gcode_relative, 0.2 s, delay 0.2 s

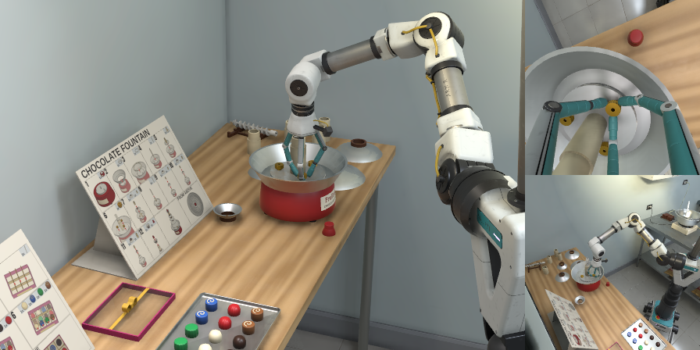R 308 -706 127, -6 -17 -98, 98 19 -9, 23, tips 0 -16 198, 16 8 198, -16 11 199. Base. Camera 751 1331 1078, -15 -90 -42, -99 16 0

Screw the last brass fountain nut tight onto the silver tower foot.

G91 G1 X0.0 Y0.0 Z0.0 A-0.1 B-0.1 C17.9 S23.4
M100 (index) 0.5 1.2 1.0
M100 (middle) -1.4 0.4 0.5
